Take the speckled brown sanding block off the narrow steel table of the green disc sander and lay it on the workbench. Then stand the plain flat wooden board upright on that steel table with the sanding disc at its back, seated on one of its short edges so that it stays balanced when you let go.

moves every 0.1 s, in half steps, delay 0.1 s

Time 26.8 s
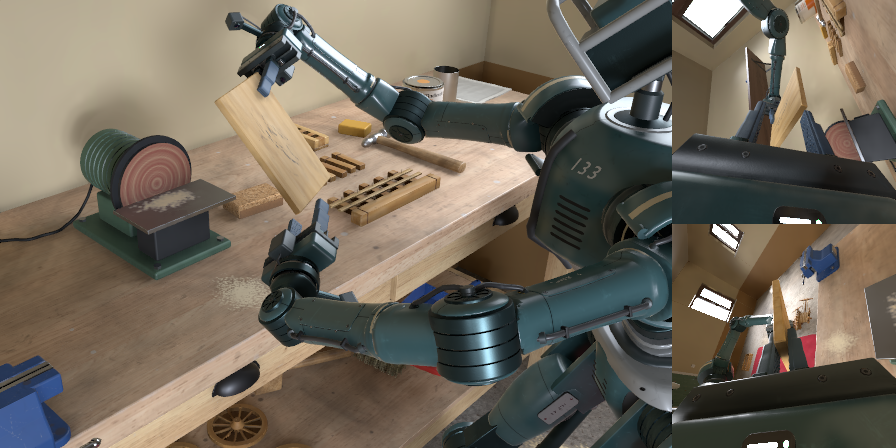C528 R467601554484531406427560533012e537627603 L491635509510481598432571521050e535615409

R445472509515516528500 L499504474
R445478509515518528500 L499502488
R447484511515518528500
R447488511514518527500
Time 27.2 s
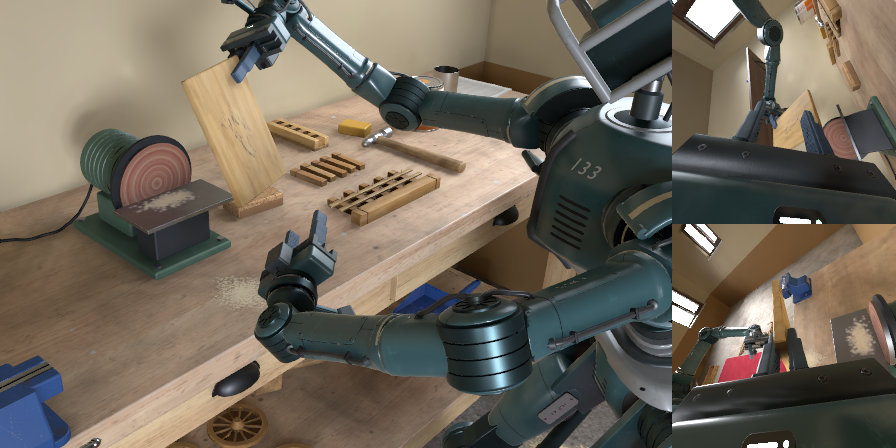C528 R454595557463538415422536550012e535619601 L490636504510481598432571521050e537615406

R447494511514516527500
R447500511515518528500
R449506512515518528500
R451510510514516527500
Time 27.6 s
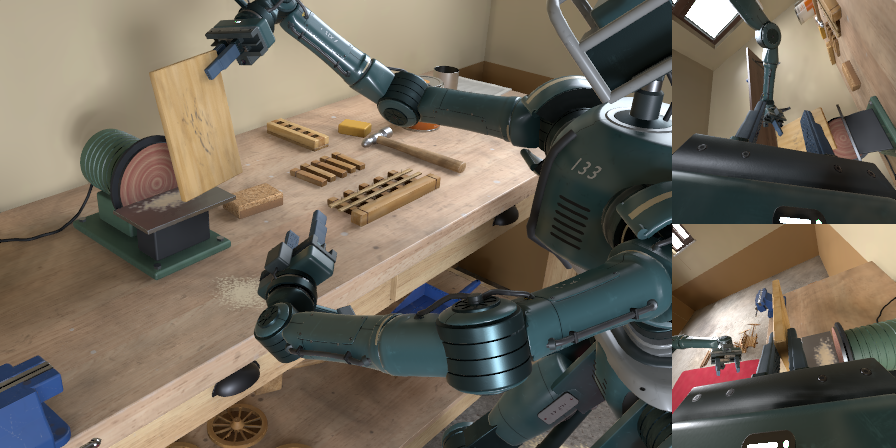C528 R444595559447538424423517562012e534617600 L490636504510481598432571521050e537615406

R460510509511512522500
R470510506507510517500
R483506504505506511500
hold
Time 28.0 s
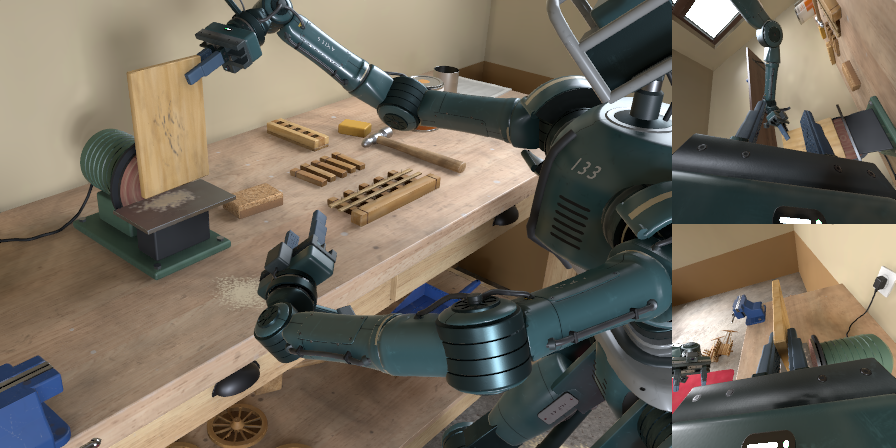C528 R436598561435536433428500569012e534620599 L490636504510481598432571521050e537615406

hold
hold
R489504508496500501500
R478510518
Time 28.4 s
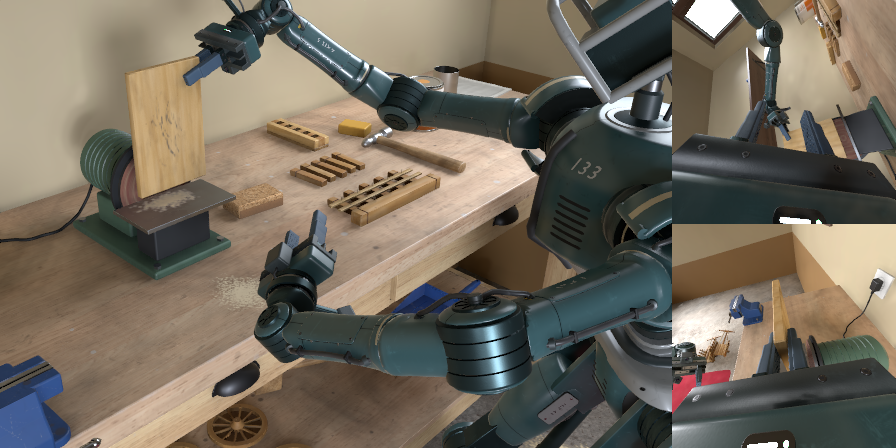C528 R436598561435536433428499569012e534619599 L490636504510481598432571521050e537615406

R472516522497500502500
R475518523
R483518514498500501500
R493520507
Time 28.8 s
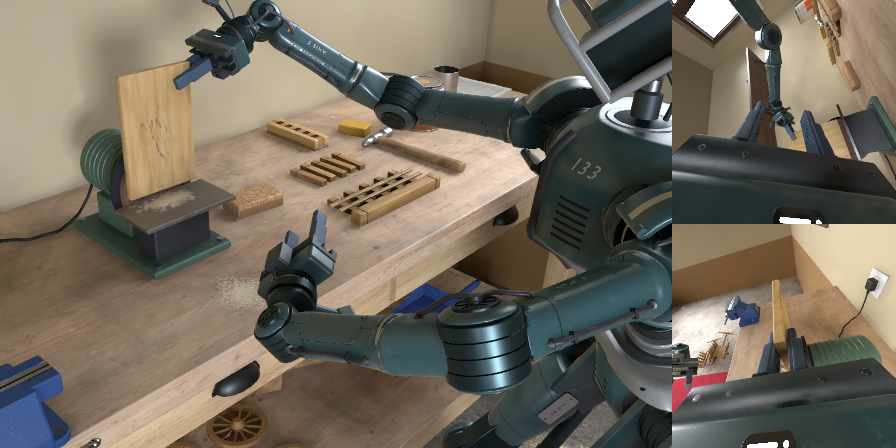C528 R430601566435534432428500569012e532618597 L490636504510481598432571521050e537615406

R498518501
R500514500
R500506500
hold
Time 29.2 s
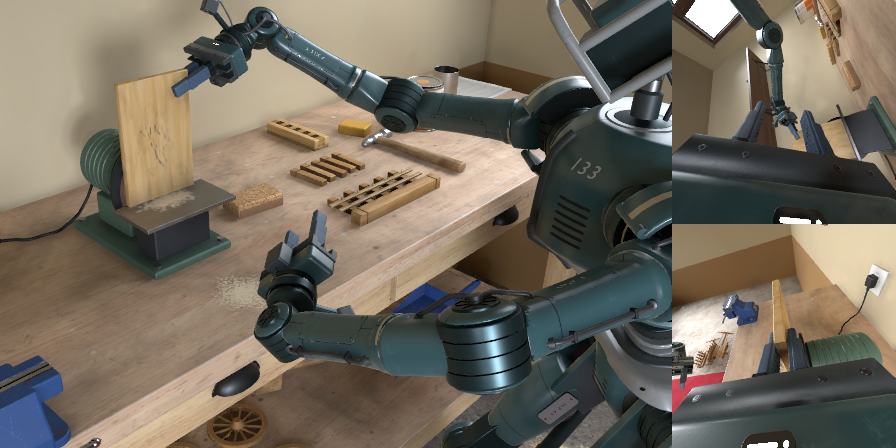C528 R430605566435534432428500569012e532619596 L490636504510481598432571521050e537615406

R500504500
hold
hold
R500500500
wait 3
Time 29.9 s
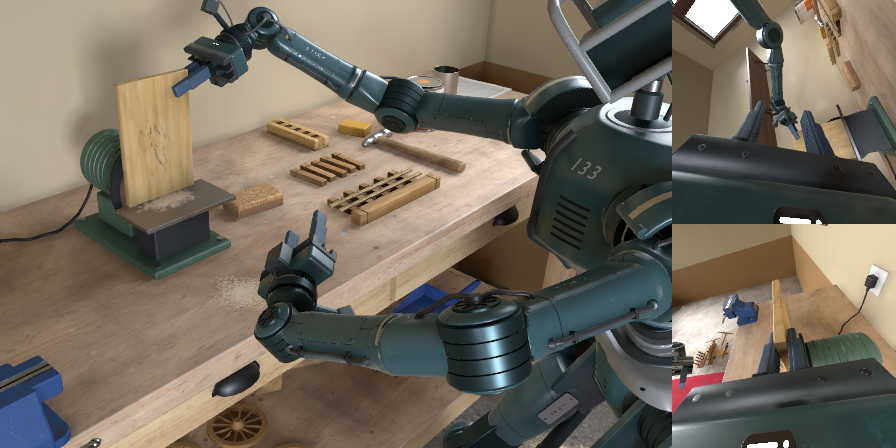C528 R430605566435534432428500569012e532620597 L490636504510481598432571521050e537615406

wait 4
R500500500498500501538
R500500500500500500500
hold
hold
hold
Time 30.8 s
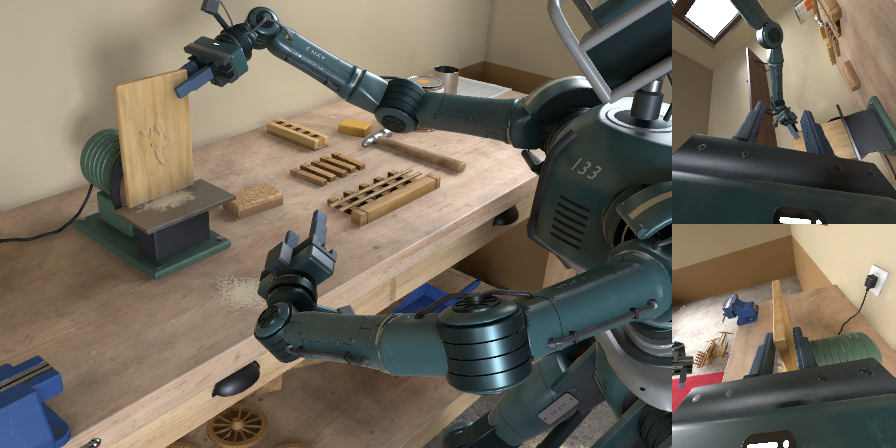C528 R430605566435534432428500569030e532620597 L490636504510481598432571521050e537615406

hold
hold
R509496509
R522492524
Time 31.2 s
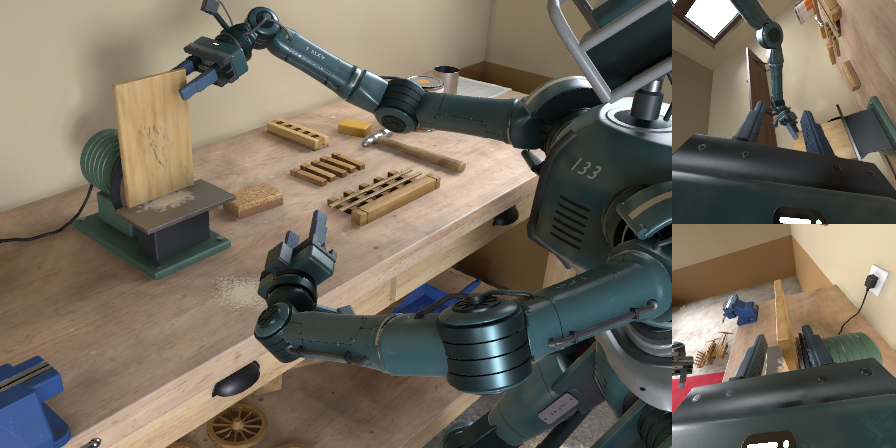C528 R430605566435534432428500569050e533620597 L490636504510481598432571521050e537615406

R539484541
R554476552
R569478535506500508500
R583488502514500517500
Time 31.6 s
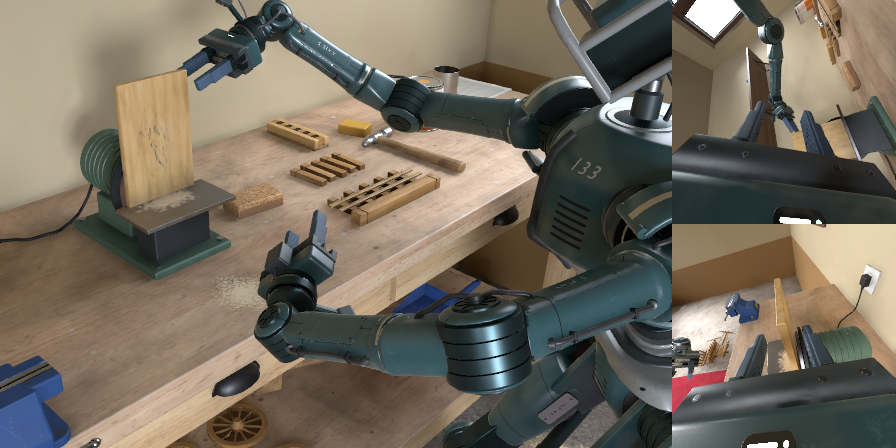C528 R437601573435534432428500569050e537622604 L490636504510481598432571521050e537615406

R591496477521500522500
R593498466522498524500
R582500466521498522500
R560500474516498516500
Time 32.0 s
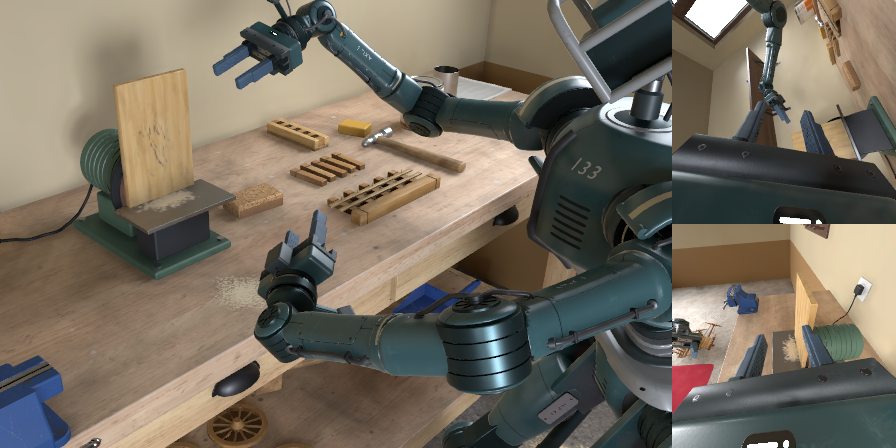C528 R455600571430533437429481568050e550629617 L490636504510481598432571521050e537615406

R536500484510500510500 L500500500
R514500492
R503500498
hold
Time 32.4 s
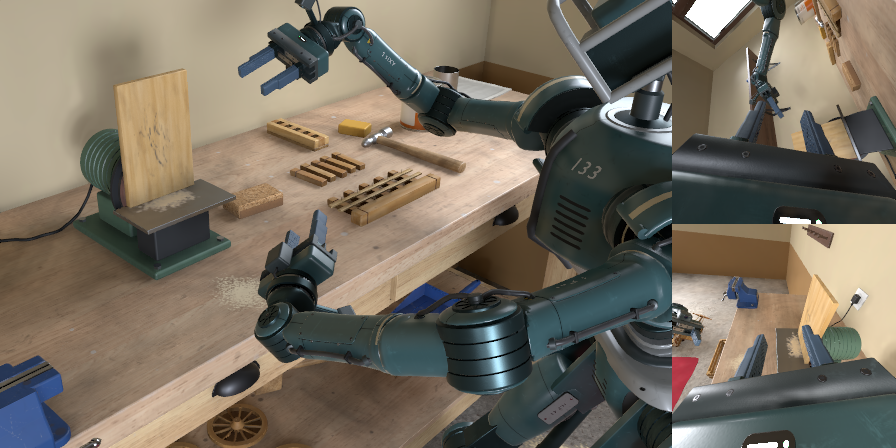C528 R464600567427532439432469566050e557631622 L490636504510481598432571521050e537615406

hold
hold
hold
hold
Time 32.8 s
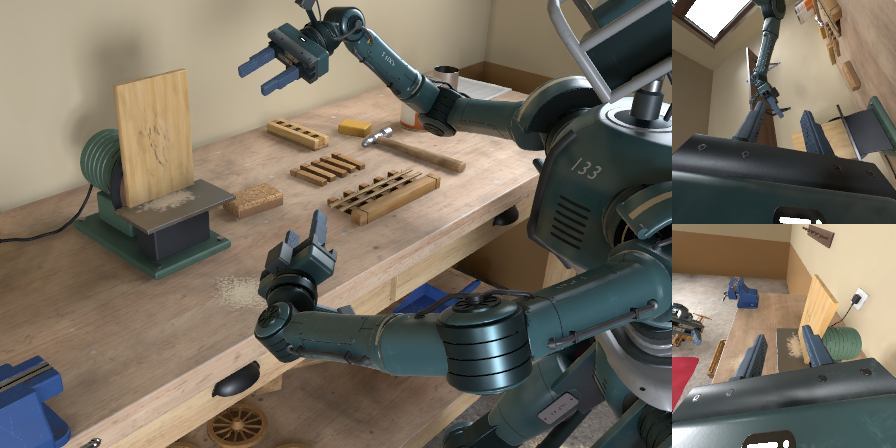C528 R464600567427532439431470566050e557631622 L490636504510481598432571521050e537615406

hold
hold
hold
hold
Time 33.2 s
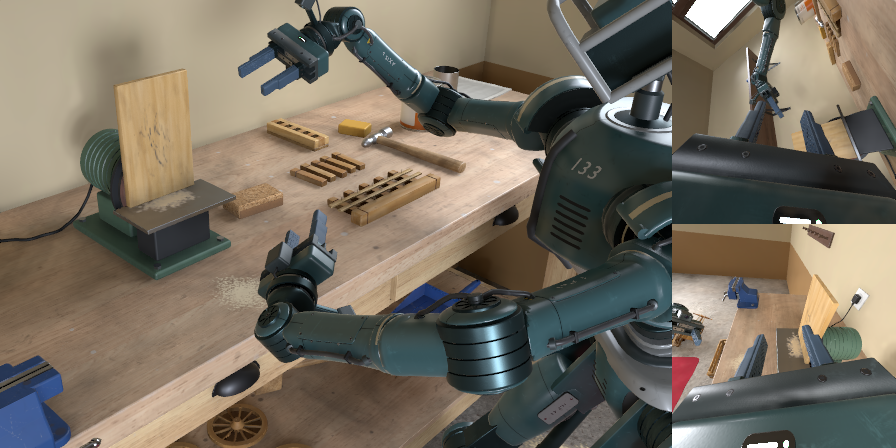C528 R464600567427532439431470566050e557631622 L490636504510481598432571521050e537615406

hold
hold
hold
hold
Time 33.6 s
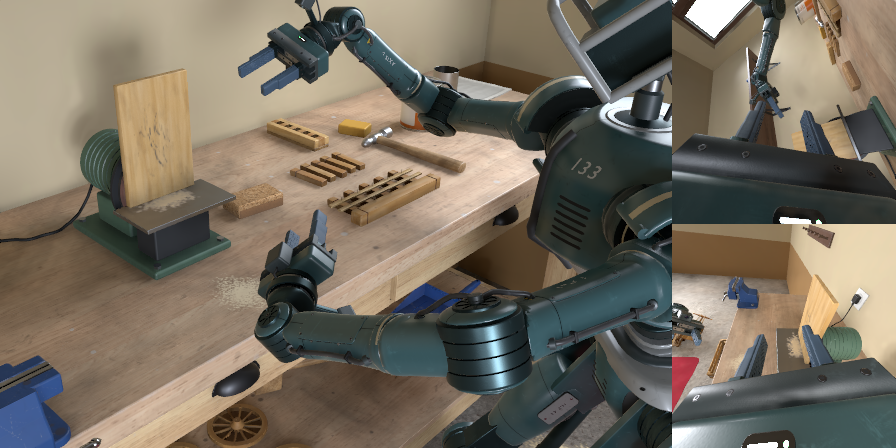C528 R464600567427532439431470566050e557631622 L490636504510481598432571521050e537615406

hold
hold
hold
hold
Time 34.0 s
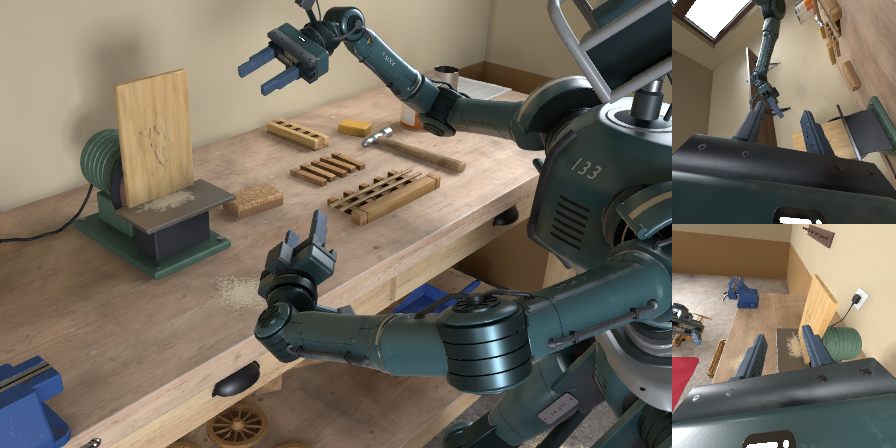C528 R464600567427532439431470566050e557631622 L490636504510481598432571521050e537615406

done
